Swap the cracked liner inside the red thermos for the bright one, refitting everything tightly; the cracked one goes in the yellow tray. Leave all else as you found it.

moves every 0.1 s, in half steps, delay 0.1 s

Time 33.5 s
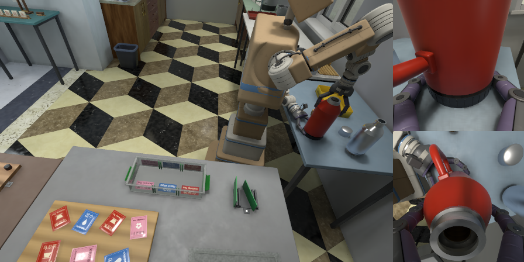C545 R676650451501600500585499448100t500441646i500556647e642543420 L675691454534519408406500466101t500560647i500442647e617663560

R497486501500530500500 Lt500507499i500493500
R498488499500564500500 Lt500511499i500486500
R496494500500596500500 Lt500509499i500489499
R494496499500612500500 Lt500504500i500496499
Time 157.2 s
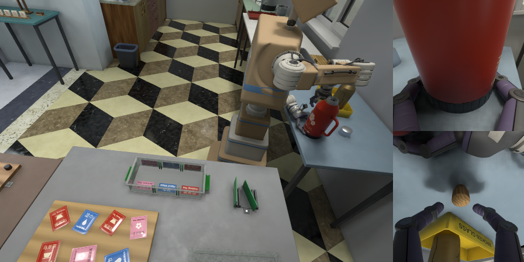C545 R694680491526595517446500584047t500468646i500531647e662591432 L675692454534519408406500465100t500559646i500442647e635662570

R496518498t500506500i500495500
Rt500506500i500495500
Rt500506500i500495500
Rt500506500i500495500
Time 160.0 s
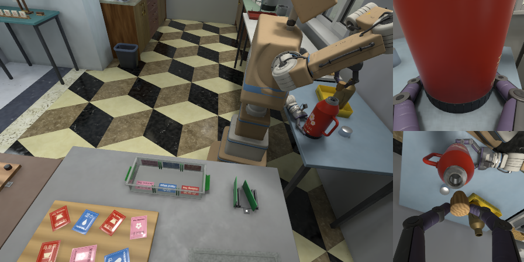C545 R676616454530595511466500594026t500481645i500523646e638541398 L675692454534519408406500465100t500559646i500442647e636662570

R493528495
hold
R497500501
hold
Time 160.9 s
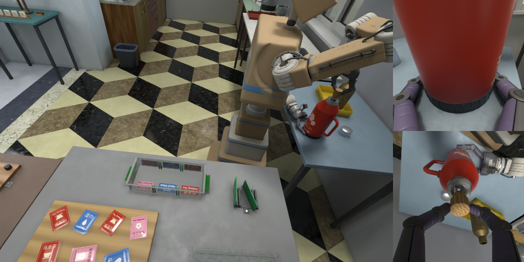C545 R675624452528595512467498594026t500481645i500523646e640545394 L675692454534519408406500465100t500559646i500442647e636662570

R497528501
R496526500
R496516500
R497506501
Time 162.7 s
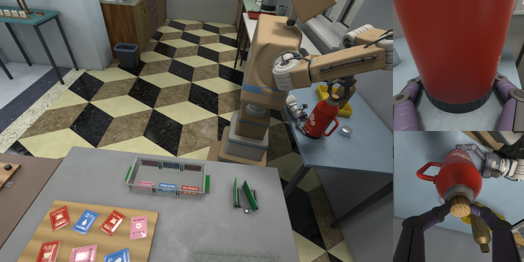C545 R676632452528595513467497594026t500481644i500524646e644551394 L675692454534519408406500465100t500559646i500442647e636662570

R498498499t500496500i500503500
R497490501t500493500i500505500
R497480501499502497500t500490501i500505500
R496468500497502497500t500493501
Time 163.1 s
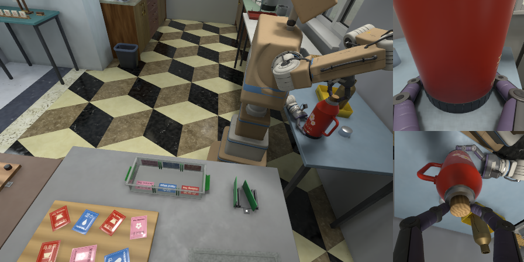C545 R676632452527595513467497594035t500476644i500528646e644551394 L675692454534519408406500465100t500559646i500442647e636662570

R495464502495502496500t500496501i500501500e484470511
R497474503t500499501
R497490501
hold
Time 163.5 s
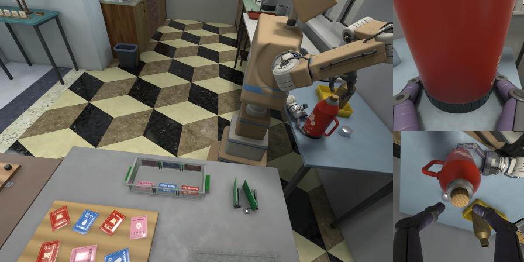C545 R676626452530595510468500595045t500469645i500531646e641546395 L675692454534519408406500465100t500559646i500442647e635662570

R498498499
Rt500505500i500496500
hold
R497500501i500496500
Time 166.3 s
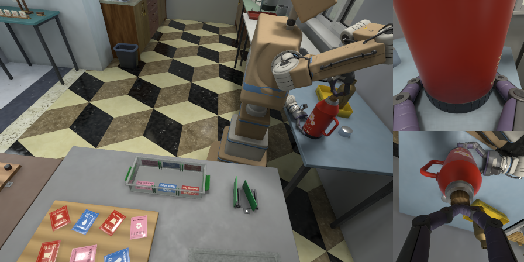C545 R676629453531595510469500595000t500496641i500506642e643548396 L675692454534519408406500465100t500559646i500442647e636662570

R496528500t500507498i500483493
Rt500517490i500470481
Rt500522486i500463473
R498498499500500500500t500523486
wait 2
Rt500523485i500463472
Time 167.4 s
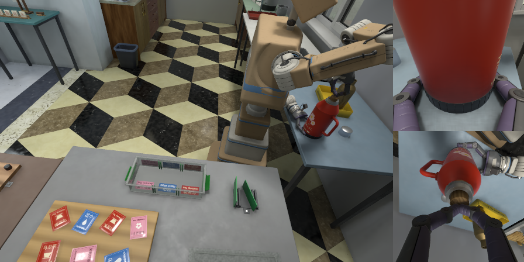C545 R676628453531595510469500595000t500496642i500506643e643548396 L675692454534519408406500465100t500559646i500442647e636662570

Rt500494505i500504504 L497498501
R497492501t500500501i500492498
Rt500495503i500504502
Ri500503501
R497492501t500487501i500514501 Lt500477501i500536498
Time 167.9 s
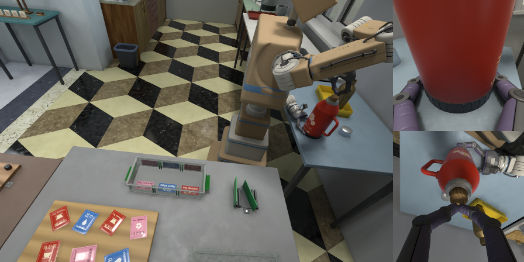C545 R675626453531595510469500595000t500492645i500506645e642546396 L675692454534519408406500465100t500559646i500442647e635662570

R502478501500502500500t500476501i500524501 Lt500498500i500503500
R524472500t500467500i500534500 L500496500t500502500i500498500
R565482500500504500500t500472500i500530500 Lt500504500i500497501
R595506502500506500500i500520500 L499496502t500510500i500492501
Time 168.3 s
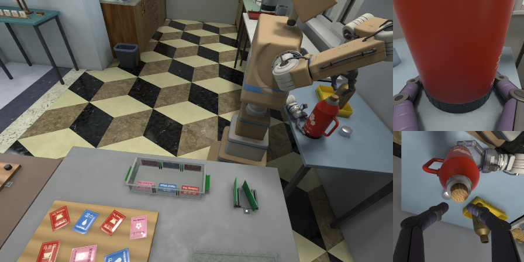C545 R677623453531595510470500595041t500469647i500527647e641545396 L675692454534519408406500465104t500560646i500440647e636662570

R608536501500506500500 L498496506t500511500i500488500
R600562502500504500500e545546537 L492496518t500508499i500493499
R585586500499504497500t500499500 L483492539t500502500i500498499
R572600501499504497500 L477486558t500499500
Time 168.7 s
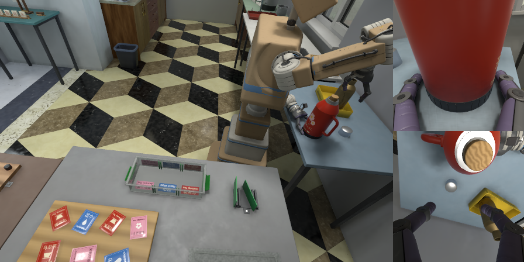C545 R697629453530595509473499596077t500453646i500547647e648552402 L675691456534519408406500465126t500572646i500429647e635661572

R563606501 L473478567
R563612501501502498500 L472472571
R561612500501504498500 L472464569
R555610500 L474460565
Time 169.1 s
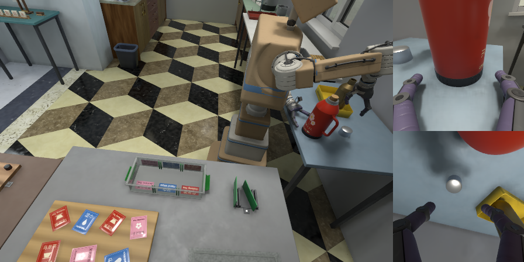C545 R712650453529595508475500597078t500452646i500547647e657566409 L670688469534519408406500465124t500571646i500430647e631658585

R544608499499504497500 L476460561
R530598500e515574535 L479468550
R513574499e509552524 L488480528
R503548499 L493490510
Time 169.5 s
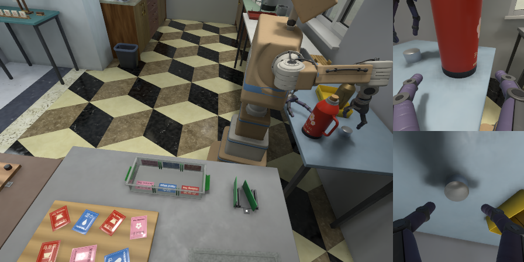C545 R722672453529595507477500597078t500452646i500547647e662583416 L666681481534519408406500465124t500571646i500430647e628651598

R498522499
hold
hold
hold
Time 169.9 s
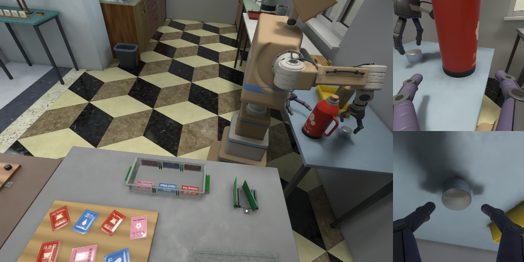C545 R722679453530595507477500597078t500452646i500547647e662587418 L665680483534519408406500465124t500571646i500430647e628650599

R500514496t500505500i500495500
R503532493
R503540493
R500534496501500498500t500504500i500495500
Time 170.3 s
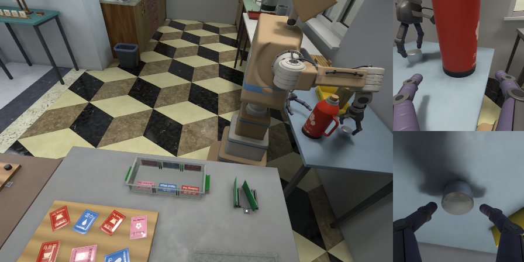C545 R723683452530595507477500597071t500456646i500543647e663590418 L665680483534519408406500465124t500571646i500430647e628650599

R496522498t500504500i500495500 L498498499
Rt500504500i500495500
Rt500505500i500495500
Rt500505500i500495500
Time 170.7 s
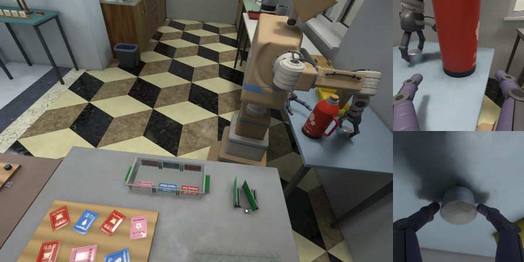C545 R723687452531595507477500597061t500461646i500538647e662594419 L665680483534518408406500465124t500571646i500430647e628650599

Rt500505500i500495500
Rt500505500i500495500
Rt500507499i500490498
Rt500521494i500469490
Rt500533487i500452478
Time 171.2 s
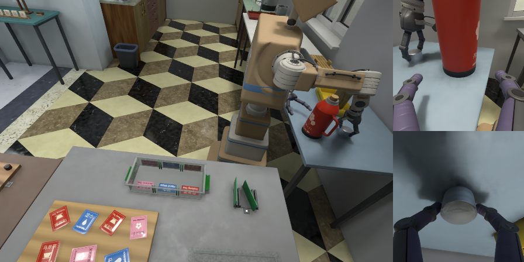C545 R723687452531595507477500597053t500465646i500535647e662593419 L665680483534518408406500465124t500571646i500430647e628650599

R498494499t500537485i500449474
R498480499t500537485i500448474
R496460498
R486430498500496500500
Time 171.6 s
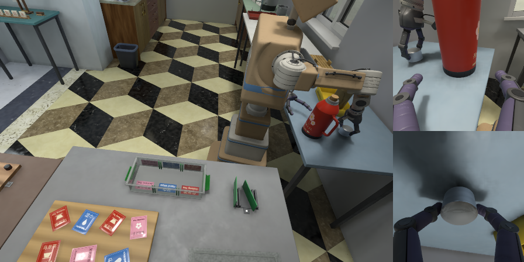C545 R723685452531595507477500597050t500468645i500534646e663593419 L665680483534518408406500465124t500571646i500430647e628650599

R477404499500492500500
R462384497e486410461
R449376497501496503500e478402464
R442374499e472410464
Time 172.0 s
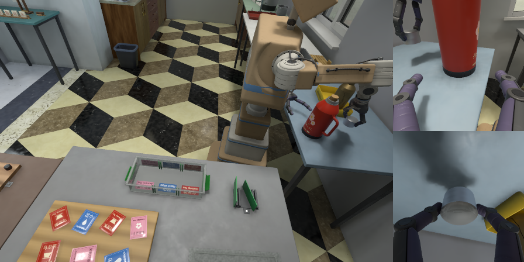C545 R718666452531595508474500597050t500468645i500534646e661579412 L665680483534518408406500465124t500571646i500430647e628650599

R442374499500498500500e468418469
R440370498500498500500e462416473
R440374498499496502500e457418479
R436374501e453422484
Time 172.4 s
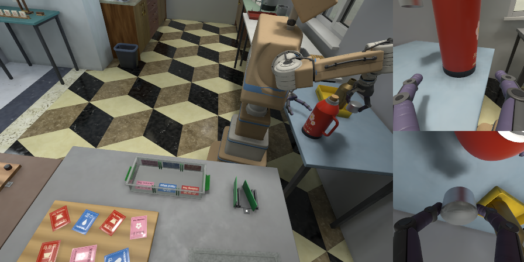C545 R707641452531594509472500596050t500468645i500534646e654561405 L665680483534518408406500465124t500571646i500430647e628650600

R430378500e447428481
R410398500499496502500e446438474
R395426500499494502500e448450469
R392466499e460470467
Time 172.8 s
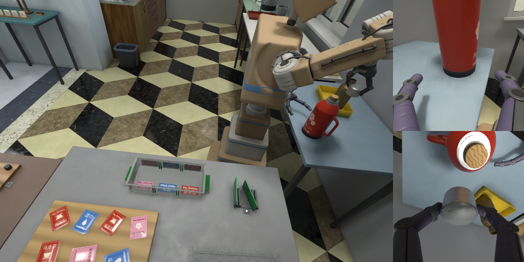C545 R691619453531595510470500595050t500468645i500534646e644546400 L665680483534518408406500465124t500571646i500430647e628650600

R402500499501496503500e475488472
R437526499
R472534499
R491526500
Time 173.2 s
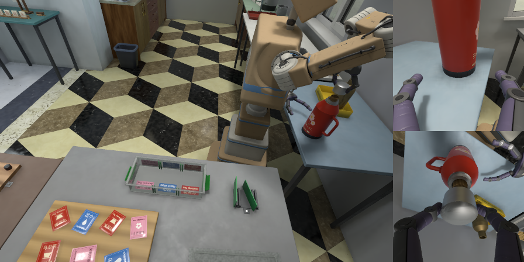C545 R675620452531595511467500595050t500468645i500534646e638543395 L665680482534518408406500465124t500571646i500430647e628650599

R497508501
hold
hold
hold
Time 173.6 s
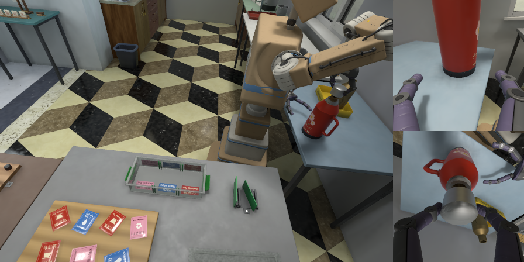C545 R675622453530595511467500595050t500468645i500534646e640544395 L665680483534518408406500465124t500571646i500430647e628650599

hold
R501512498
R503526499
R503530499
R498528499
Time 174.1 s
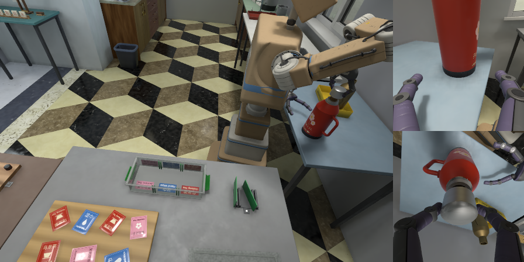C545 R675625453530595511467500595050t500468645i500534646e641546395 L665680483534519408406500465124t500571646i500430647e628650599

R496524498
R496518498
R498516499
R497514501
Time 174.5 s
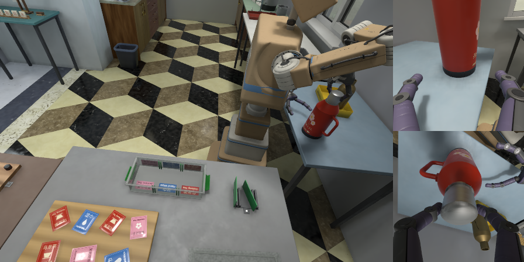C545 R676630452530595511467500595050t500468645i500534646e643549395 L665680483534519408406500465124t500571646i500430647e628650599

hold
R498502499
hold
hold
R498496499t500528491i500458484
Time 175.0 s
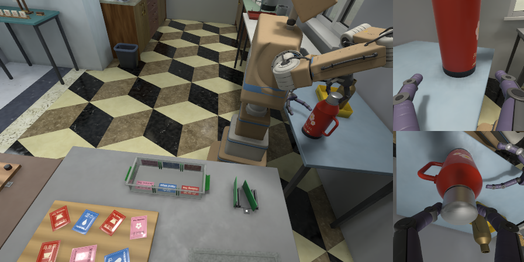C545 R675632453530595511467500595050t500468645i500534646e645550395 L665680483534519408406500465124t500571646i500430647e628650599

Rt500510498i500484497
Rt500499500i500501500
R498494499t500497500i500503500
R498482499t500495500i500504500
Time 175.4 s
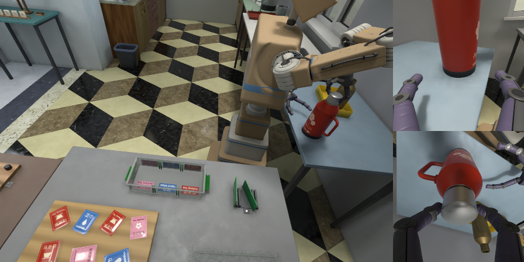C545 R676632453530595511467500595054t500466645i500536646e644550395 L665680483534519408406500465124t500571646i500430647e628650599

R498466499t500493500i500505500
R496456500
R496456500497500501500i500502500
R498470499
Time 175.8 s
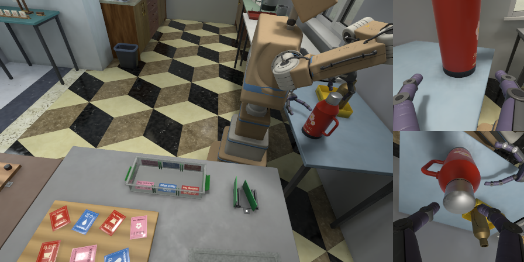C545 R676626453530595511468500595065t500459645i500541646e642547395 L665680483534518408406500465124t500571646i500430647e628650599

hold
hold
hold
hold
R496498500
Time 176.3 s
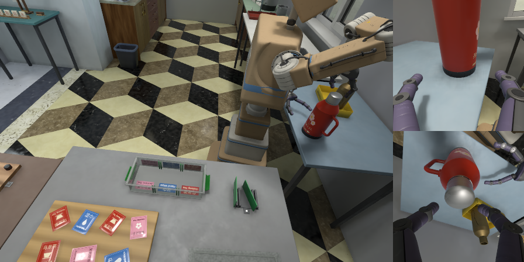C545 R676623453529595510467500595066t500459645i500541646e641545395 L665680483534519408406500465124t500571646i500430647e628650599

Rt500512500i500488500
R498500499
R498500499t500512500i500488500
R496500500t500511500i500488500
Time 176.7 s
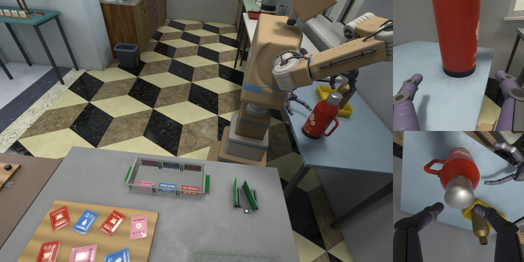C545 R676623453529595510467501595047t500469646i500532647e641545396 L665680483534519408406500465124t500571646i500430647e628650599

Rt500505500i500495500
Rt500509498i500486496
Rt500503500i500496500
Rt500503501i500496501
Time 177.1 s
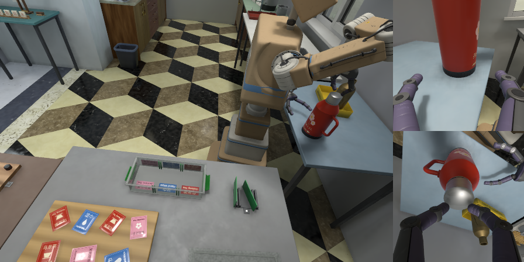C545 R675624453529595510467500595026t500478645i500520645e641545396 L665680483534519408406500465124t500571646i500430647e628650599

Rt500502500i500496500
Rt500517493i500475489
R496500498t500505499i500492498
R496504498t500497502i500506502
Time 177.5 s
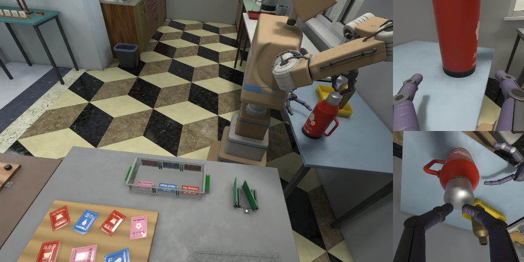C545 R675624453529595510467500595004t500488642i500508642e641545396 L665680483534519408406500465124t500571646i500430647e628650599

R498510499
R497518501
R497522501e506508501
R496526500i500503501
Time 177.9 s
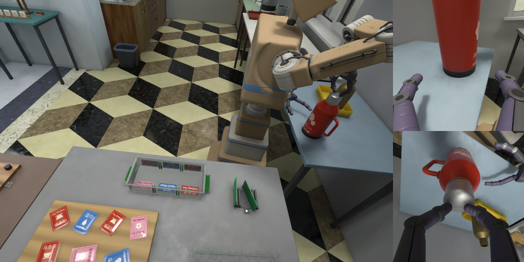C545 R675626453530595510468501595019t500481645i500517645e642546396 L665680483534519408406500465124t500571646i500430647e628650599

R496528498
R496528498t500501500i500498500
Rt500507499i500490498
Rt500514496i500480493
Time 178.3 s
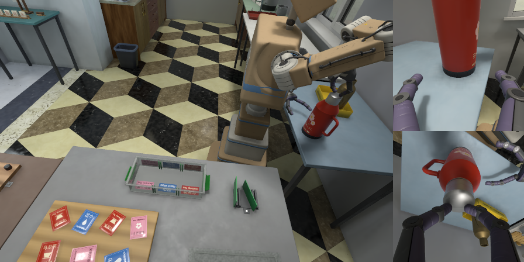C545 R675626453531595509468502595020t500481644i500517644e642546396 L665680483534518408406500465124t500571646i500430647e628650599

Rt500522492i500470486
R495518502t500519492i500475486
R494504504t500487507i500516506
R495492507t500483509
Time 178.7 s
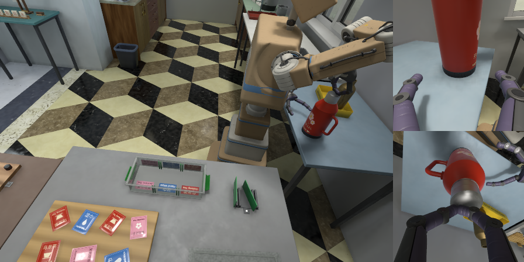C545 R676626452530595509468502595000t500492639i500503640e642546396 L665680482534519408406500465124t500571646i500430647e628650599

R496492505t500482509
Rt500489505
Rt500492503
hold
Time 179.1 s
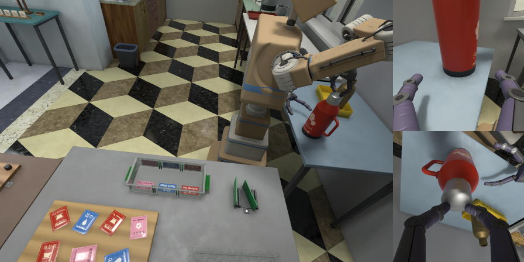C545 R675625453530595509467501595026t500477648i500519646e641546396 L665680483534518408406500465124t500571646i500430647e628650600

R498498499500500500500t500496500
Rt500497500
Rt500499499
R496498498t500505498
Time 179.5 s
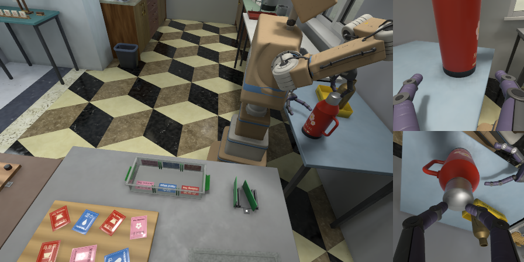C545 R675625453530595509467501595029t500474648i500519646e641545397 L665680483534519408406500465124t500571646i500430647e628650600

Rt500506498
Rt500502498i500503500
R494488498t500487499i500515500
R491476496t500474500i500527501
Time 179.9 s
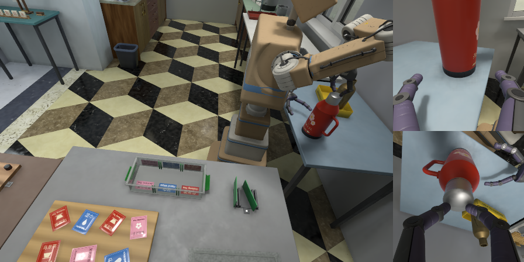C545 R675625453530595509467501595026t500478646i500520646e641545396 L665680483534518408406500465124t500571646i500430647e628650600

R475460491t500471500i500531500
R456450485e456468481
R443448480i500512499e437458475
R438452477e435462474
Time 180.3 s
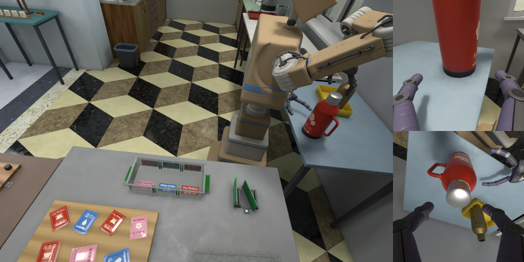C545 R669617451530595509467501595086t500448646i500551647e636541394 L665680483534518408406500465124t500571646i500430647e628650600

R445458481
R454466485
R472480490
hold
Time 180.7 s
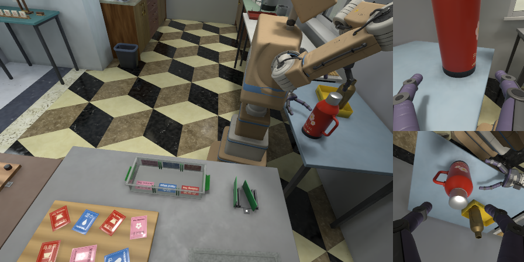C545 R659609447530595509467501595090t500447646i500553647e624535389 L665680482534519408406500465124t500571646i500430647e628650600

hold
hold
hold
hold
R496498500
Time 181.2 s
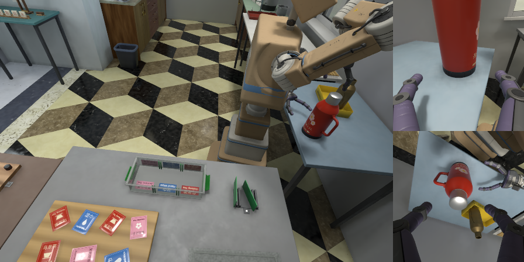C545 R659609447530595509467501595090t500447646i500553647e623535388 L665680482534519408406500465124t500571646i500430647e628650599

hold
hold
hold
hold
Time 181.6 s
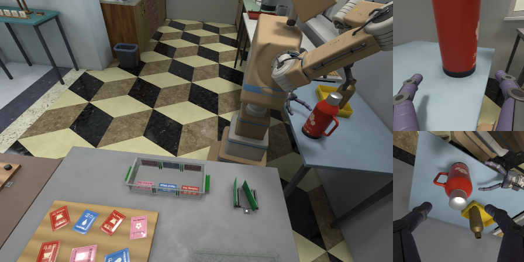C545 R658609447530595509467501595090t500447646i500553647e623535388 L665680482534519408406500465124t500571646i500430647e628650599

hold
hold
hold
hold
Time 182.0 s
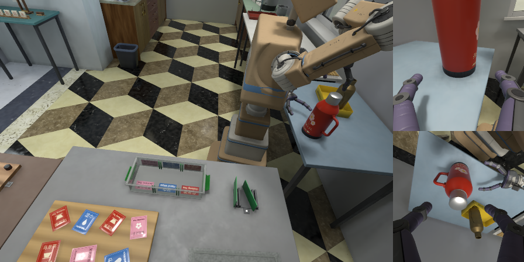C545 R658609447530595509467501595090t500447646i500553647e623535388 L665680482534519408406500465124t500571646i500430647e628650599

hold
hold
hold
hold
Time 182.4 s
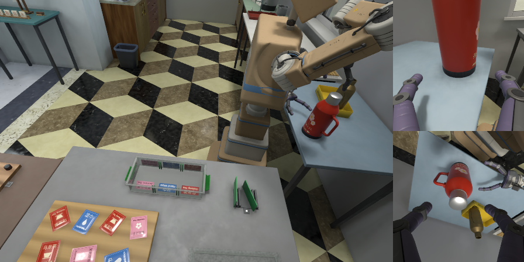C545 R658609447530595509467501595090t500447646i500553647e623535388 L665680482534519408406500465124t500571646i500430647e628650599

done
